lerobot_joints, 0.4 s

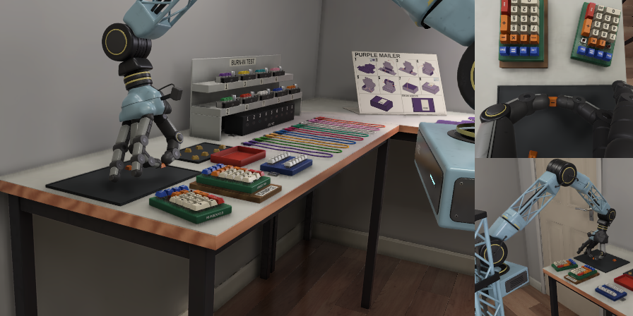R joints 23 49 13 87 -7 67 -80, 693 -155 41, -35 13 -93, 32 95 1, 11, tips 0 -19 157, 30 111 168, 0 15 160, -30 114 166. Torso joints 456. Camera 286 900 340, 21 -95 -24, -97 -23 4
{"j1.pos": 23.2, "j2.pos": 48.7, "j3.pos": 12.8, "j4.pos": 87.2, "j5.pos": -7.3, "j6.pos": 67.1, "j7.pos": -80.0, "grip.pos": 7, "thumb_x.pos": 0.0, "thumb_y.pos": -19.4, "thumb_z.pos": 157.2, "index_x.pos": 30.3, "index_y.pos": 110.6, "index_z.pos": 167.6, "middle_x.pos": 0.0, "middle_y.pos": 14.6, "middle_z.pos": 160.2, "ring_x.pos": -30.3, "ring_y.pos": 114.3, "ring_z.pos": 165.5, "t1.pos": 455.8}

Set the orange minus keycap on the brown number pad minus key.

{"j1.pos": 22.7, "j2.pos": 40.9, "j3.pos": 14.2, "j4.pos": 103.1, "j5.pos": -1.3, "j6.pos": 58.0, "j7.pos": -71.8, "grip.pos": 0, "thumb_x.pos": 0.0, "thumb_y.pos": -18.4, "thumb_z.pos": 156.6, "index_x.pos": 30.3, "index_y.pos": 110.4, "index_z.pos": 167.8, "middle_x.pos": 0.0, "middle_y.pos": 11.2, "middle_z.pos": 158.4, "ring_x.pos": -30.3, "ring_y.pos": 110.2, "ring_z.pos": 168.2, "t1.pos": 455.8}
